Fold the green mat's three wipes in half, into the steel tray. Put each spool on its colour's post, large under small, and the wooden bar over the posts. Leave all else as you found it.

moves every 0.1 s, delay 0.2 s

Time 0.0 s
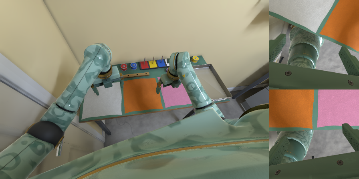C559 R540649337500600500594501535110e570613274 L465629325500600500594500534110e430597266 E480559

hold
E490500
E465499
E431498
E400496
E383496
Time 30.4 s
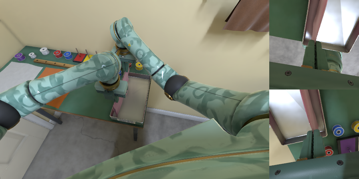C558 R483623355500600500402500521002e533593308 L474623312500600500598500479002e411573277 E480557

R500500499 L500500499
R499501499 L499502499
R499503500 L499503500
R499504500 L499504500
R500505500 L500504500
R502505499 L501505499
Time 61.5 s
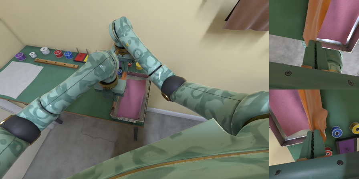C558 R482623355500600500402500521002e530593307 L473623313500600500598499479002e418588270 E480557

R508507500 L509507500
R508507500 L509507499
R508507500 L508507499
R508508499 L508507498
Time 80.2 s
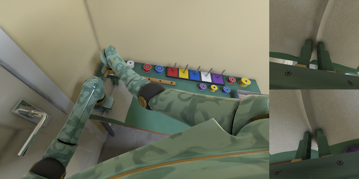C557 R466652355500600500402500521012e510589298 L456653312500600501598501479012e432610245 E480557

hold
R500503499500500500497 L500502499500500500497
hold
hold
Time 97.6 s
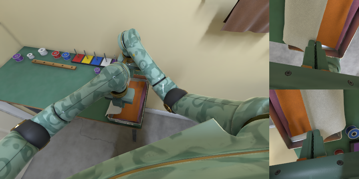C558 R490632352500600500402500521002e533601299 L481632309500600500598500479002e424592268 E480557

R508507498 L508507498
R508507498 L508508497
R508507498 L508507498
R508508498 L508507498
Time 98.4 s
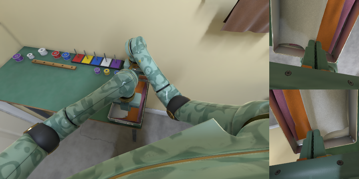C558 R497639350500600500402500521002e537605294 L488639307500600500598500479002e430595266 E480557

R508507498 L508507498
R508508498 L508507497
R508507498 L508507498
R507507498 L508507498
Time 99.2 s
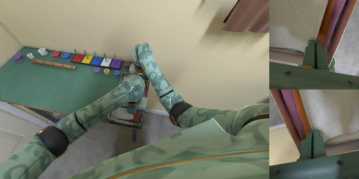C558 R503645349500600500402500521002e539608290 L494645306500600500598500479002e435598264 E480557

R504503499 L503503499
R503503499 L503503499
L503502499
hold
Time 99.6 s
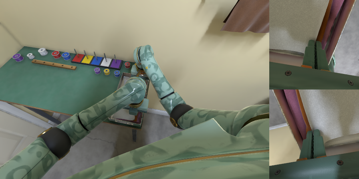C558 R505647349500600500402500521002e539609288 L495647306500600500598500479002e437598264 E480557

hold
hold
R501500500500500500512 L500499499500500500512
hold
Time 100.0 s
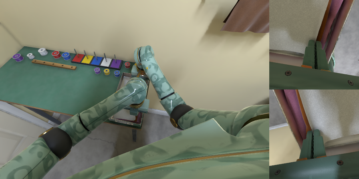C558 R505647349500600500402500521002e540609288 L496647306500600500598500479002e438598264 E480557

hold
L500500500
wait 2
R500498499 L501498499
R502495499 L502495499
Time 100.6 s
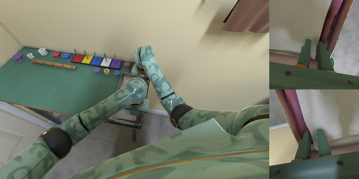C558 R505647349500600500402500521014e540609288 L496647306500600500598500479014e437598264 E480557

R503491499500499500500 L503491499
R503487499 L503487499
R502485499 L502485499
R501483500 L501484499
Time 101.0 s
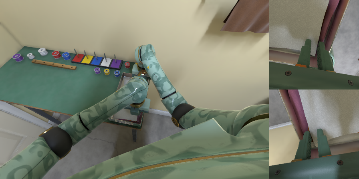C558 R506645348500600500402500521014e541609288 L497645305500600500598500479014e438598264 E480557

R499484500500500500509 L499484500500500500509
R497484500 L496484501
R496487501500500500512 L494487501500500500504
R495489501 L495490500
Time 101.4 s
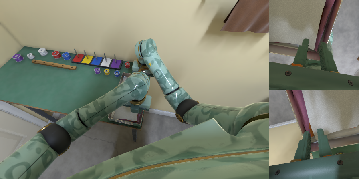C558 R506638348500600500402500521023e545608292 L497638305500600500598500479023e437596266 E480557

R497492501499501500500 L497492500
R500495500499503500500 L497495500
R502497500499505501500 L495497501501499501500
R503496500500507501500 L493496501502498500500
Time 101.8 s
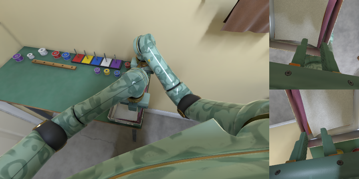C558 R505634349500600500403500522028e547605297 L495634306500600500598500479027e435594268 E480557

R503495500500510501503e507497504 L491495501502498500503
R504494500499512501500e511496507 L489494501502498500500
R505492500499513501500e512495508 L488493501503497500503
R506492500499514501500e512495508 L487492501504496500500
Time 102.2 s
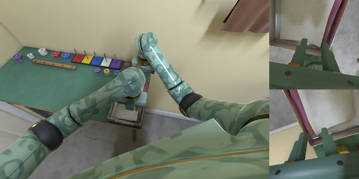C557 R506633349499600499406499533031e548605297 L492632306500600503598500481030e432594268 E480557

R506492501499516501504e513494508 L486492502504496500500
R506492501499516501500e513493508 L485492502503497500500
R505491500499515501500e512493508 L485492502503497500503
R506491500498515501500e511494507 L485492501503496500500
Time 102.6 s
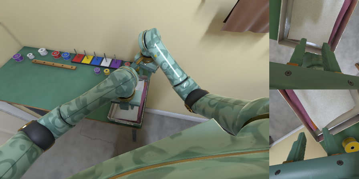C558 R508629349497600498417499555035e555602301 L485629307500600509599501487032e425593267 E480557

R506492501498516501504e510495506 L485492501503496499500
R506492501499516501500e510495505 L486492501504496499500
R506492501499515501500e510495504 L486492502504496500504
R505491500499515501500e509495504 L486492502503497500500
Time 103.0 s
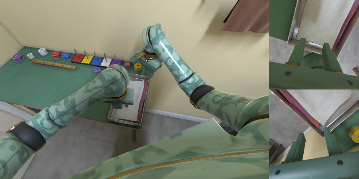C558 R511626350496600497431499573039e559600304 L479625308501599514600500493035e419592266 E480557

R506491500499516501504e509495504 L486492502503497500500
R505492501499516501500e509495504 L485492501504496500500
R505492501499515502500e508496503 L485492501504496500503
R505493501499515502500 L485492501503496500500
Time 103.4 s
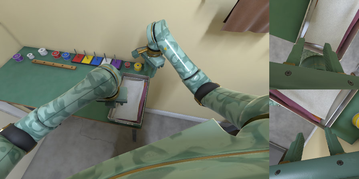C558 R513623350494600497447499585043e562598305 L474622309500598518600500497039e415592265 E480557

R505494501500515503503 L485492502503497500500e490499495
R505495502501515504500 L485493502504497500500
R504496502501515504500 L485494501504496500503
R504496502501514504500 L485494501503496500500
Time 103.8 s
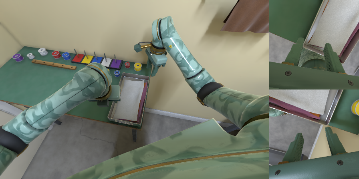C558 R515620351488599499470497595046e564598304 L467619309499597524600500503042e408591263 E480557

R504496502502514504503 L485495502503497501500
R504496502502515505500 L484496502503497501500
R504496502502515505500 L484496501503496501503
R504496503501515504500 L483496501503496501500
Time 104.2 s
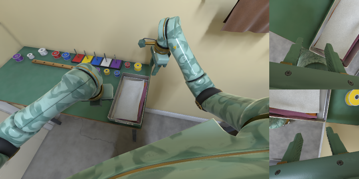C558 R517618352482598504492494599049e563602300 L460617310497596529600500508045e403590260 E480557

R504496503501514504503 L483496501503497501500
R504496503502514505500 L484496501503497500500e491502491
R504496502502515505500 L484496501503496500503e492502491
R504496503502515504500 L483497501503496501500
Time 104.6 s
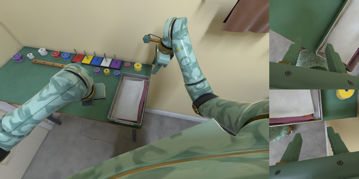C558 R518617353478597509511493599052e561604298 L454615311495595532599501512048e400589258 E480557

R505496503502515504500 L483497501503497501500
R505496503502514504500e493505492 L484497501503497501500
R504496503501515505504 L484496502503496501504
R504496503501515505500 L483496502503496501500
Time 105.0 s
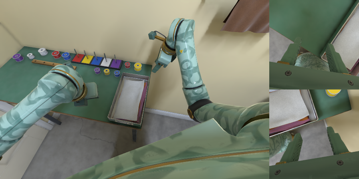C558 R521615355474595519535492593052e556608292 L446614311493593537598501518051e395590253 E480557

R505496503502515505500 L483496501503496501500
R505495503502514504500 L483496501503497500500
R505495502502515504503 L483496501503497500503
R505496503502515504500 L483497501503496501500
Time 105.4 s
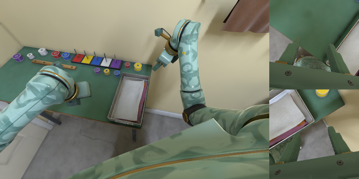C558 R522613356472592525553493585056e552609290 L440613312490591540597501523055e392589251 E480557

R505496503501515504500 L484497501503496501500
R505496503501515504500 L484496501503496501500
R505496503502514504500 L484496501503497501500
R505496502502513504500e483501493 L484496501503497501500
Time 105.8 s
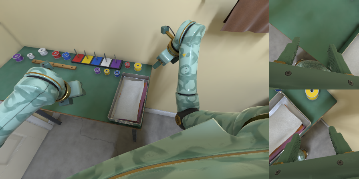C558 R525611358473590534572496569059e543611286 L432611313487589543596501528058e387588246 E480557

R504496502502512504503e487500495 L486497501503497501504
R504497502501510503500e488499496 L489497501
R503498502501508502500e489499497 L492498501502498500500
R502498501501506502500 L493498500
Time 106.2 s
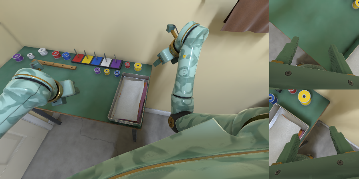C557 R527610359474587541583499555062e537611283 L426610313484587546595501532062e385587243 E480557

R501498500500504501500 L496499500501499500500
hold
R501500500
hold
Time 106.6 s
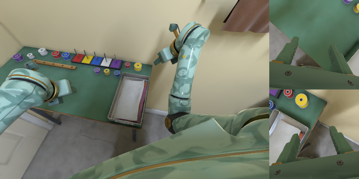C557 R527609359475587543587500550062e535610283 L424609313483587547594500534062e384587242 E480557

L500500499
B501502499
B502507495
B505514490
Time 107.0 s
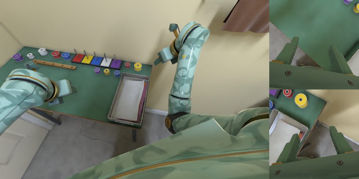C557 R527609359475587543587500550062e535610283 L424609313483587547594500534062e384587242 E480557

B508523485
B512530480
B515537475
B517544471
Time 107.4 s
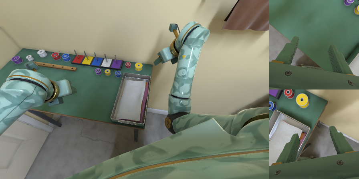C558 R527609359475587543587500550062e536610283 L424609313483587547594500534062e385587241 E480557

B519550466
B522555463
B523559460
B525564457
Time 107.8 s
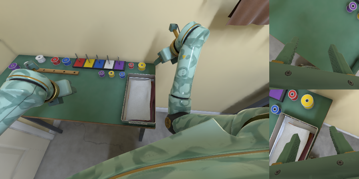C557 R527609359475587543587500550062e537610284 L424609313483587547594500534062e386587240 E480557

B527566455
B527567455
B528569454
B528569454
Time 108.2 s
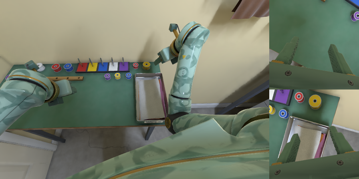C557 R527609359475587543587500550062e538610284 L424609313483587547594500534062e387587240 E480557

B527567455
B526565456
B524561459
B523558461
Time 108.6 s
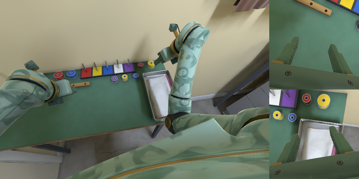C557 R527609359475587543587500550062e535610283 L424609313483587547594500534062e384587242 E480557

B521553465
B518547469
B516541472
B513535476
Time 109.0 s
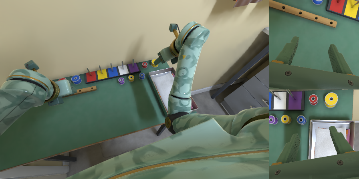C557 R527609359475587543587500550062e537610283 L424609313483587547594500534062e387587240 E480557

B510527482
B507519487
B505511493
hold
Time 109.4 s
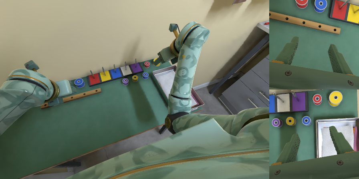C557 R527609359475587543587500550062e536610283 L425609313483587547594500534062e384587242 E480557

hold
hold
hold
hold
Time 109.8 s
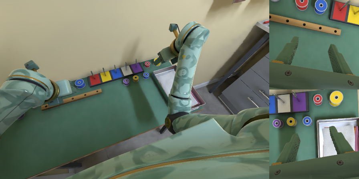C558 R527609359475587543587500550062e535610283 L424609313483587547594500534062e384587242 E480557

hold
hold
R503501507500501500500 L494501506
R505503517500503500500 L486503514
R508505526500504500500 L479505523
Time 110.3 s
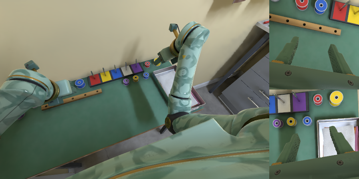C557 R527609359475587543587500550062e535610283 L424609313483587547594500534062e384587242 E480557

R510506532500505500500 L474506528
R511506535501506500500 L472506531
R511505536501507500500e494486520 L471506531
R512505535501507500500 L471506531501499500500
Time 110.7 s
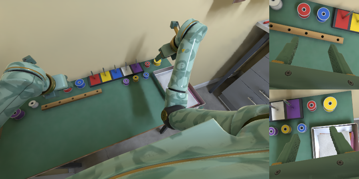C557 R530612369477587544589500546062e531606289 L416611322483587547594500534062e383586242 E480557

R512505534501506500500 L472506529
R510505529501505500500 L477505524
R507503522501504500500 L482503519
R504501511 L491501510
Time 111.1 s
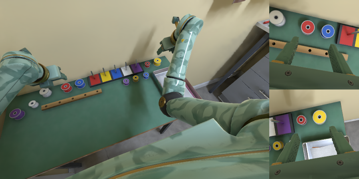C558 R535615386481587546593500537062e529599299 L403615336483587546594500534062e384584247 E480557

hold
R501499500 L500499499
hold
hold
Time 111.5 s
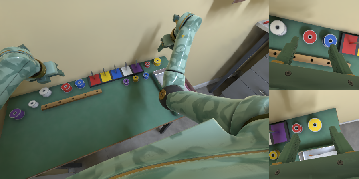C558 R537616390483587547594500535062e529597301 L400616340483587547594500534062e385583248 E480557

hold
R500502499e493500501 L500502500
R500509500e478499503 L500509500e501512501
R499518500e469502505 L500519500e502523502
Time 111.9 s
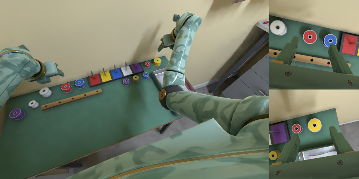C558 R537616390483587547594500535062e529597301 L400616340483587547594500534062e385583248 E480557

R499525500e470506505 L500526500e502529501
R500529500e475509505 L500528500e502530501
R500525500e480510505 L500524500500500500500e501528501
R500519499e484511505 L500520499e499525502
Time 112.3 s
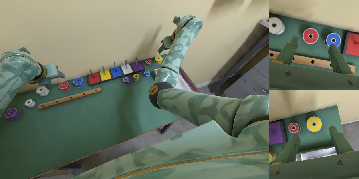C558 R538617388482587547594500535062e519591300 L400617338483587547594500534062e386585245 E480557

R500516499e486511506 L501517499e498524503
R500510499e486509508 L500510499e498521504
Re490501506 L500502500
hold
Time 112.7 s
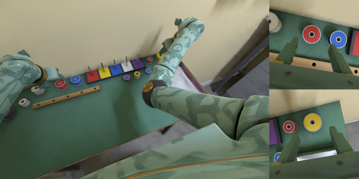C558 R539617385483587547594500535062e513587299 L402617334483587547594500534062e387587243 E480557

hold
hold
hold
R499502501 L499503500
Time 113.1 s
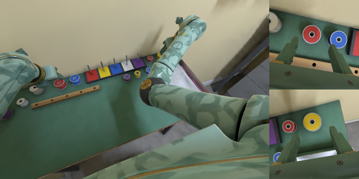C557 R539615384483587547594500534062e510586300 L402615334483587547594500534062e387588243 E480557

R498504502e505506499 L499505501
R497508504e507509498 L498509502
R497511505e508509498 L497511503
R496512505e509510497 L496513504
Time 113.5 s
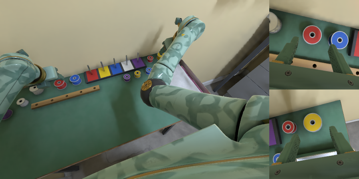C557 R538617385483587547594500534062e512587300 L401617334483587547594500534062e387588243 E480557

R496512505e512511497 L496513504
R496512506e513512498 L497513504501500501500
R497512507e514511498 L497512505
R498513506e514510499 L497512506
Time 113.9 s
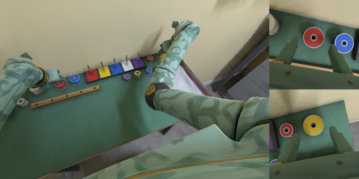C557 R537622387483587547594500534062e515591299 L400622336483587547594500534062e388589243 E480557

R498512506e513508499 L497512507500500500500
R498512506e509506500 L498512506
R497511506e505502501 L498511506
R498509505 L498508505
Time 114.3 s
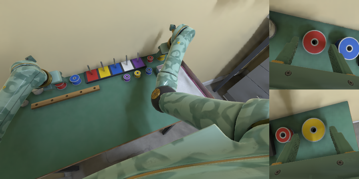C558 R535628391483587547594500535062e522595298 L398628339483587547594500534062e390590244 E480557

R499506503 L499506503
R500503501 L500503501
hold
hold
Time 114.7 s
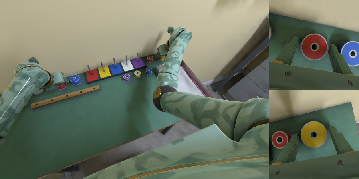C558 R535631392483587547594500534062e522595299 L398631341482587547594500534062e391591245 E480557

R500499500500500500460 L500499500500500500460
R500500500500500500460 L500499500500500500460
R500499500500500500460 L500499500500500500460
R500499499500500500490 L500500499500500500490
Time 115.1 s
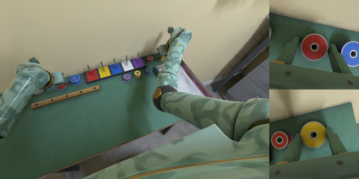C558 R535631392483587547594500534048e522595299 L398631341482587547594500534049e391591245 E480557

R500500499500500500490 L500499499500500500490
R500500499500500500490 L500499499500500500490
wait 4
R500496499 L501496500
R500492499 L501492500
R500487499 L502487499
R501484498 L502484498
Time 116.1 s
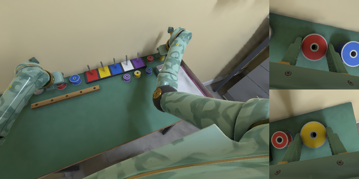C558 R535630392483587547594500534048e522595299 L398630341483587547594500534049e391590245 E480557

R501479498 L502479498
R501476498 L502475499
R500474497 L503473499
R499474496 L505474500
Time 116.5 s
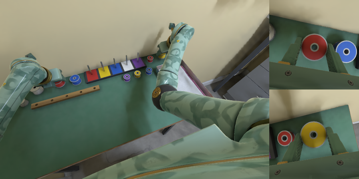C558 R535624391483587547594500534048e522594300 L398624340482587547594500534049e390589246 E480557

R497474494500499501500 L509477502500501500500
R495475493500497501500e501499503 L513478504500502500500
R493477492500496500500e503500502 L517480505500503500500
R492477490500496500500e507503501 L519480507
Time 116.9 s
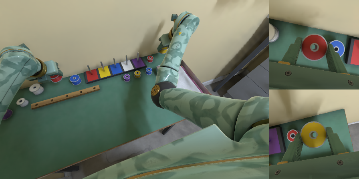C558 R534612389482586547594500535048e521592301 L401613341483587547594500534049e390586250 E480557

R490479489500496500500e510505500 L520482507500502500500
R488483488500495500500e508505499 L521483508500503499500
R484488488500495500500e500503497 L522486508500504499500
R480493487500496500500e494502494 L522488509500503500500
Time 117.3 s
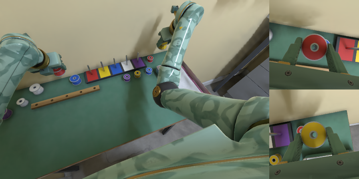C558 R531604386480586546592500540048e523593301 L408606343484587548595500531049e392584254 E480557

R477496487499496500500e492503492 L524492510501503500500
R477498487499497500500e497505491 L524495511501503500500
R477500487500497501500e502509491 L525499511500504500500
R477500488500496501500e505510492 L525498512500504500500
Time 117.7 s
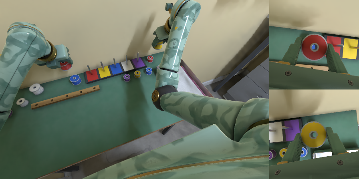C558 R523601381477587545589500546048e521594299 L417601348487587548596500526049e397582261 E480557

R478500488500496500500e506509494 L524499512500503500500
R478499488500497500500e501505493 L524499511501503500500
R481500489500497501500e497503493 L520499509501503500500
R484499491e500503496 L516498507
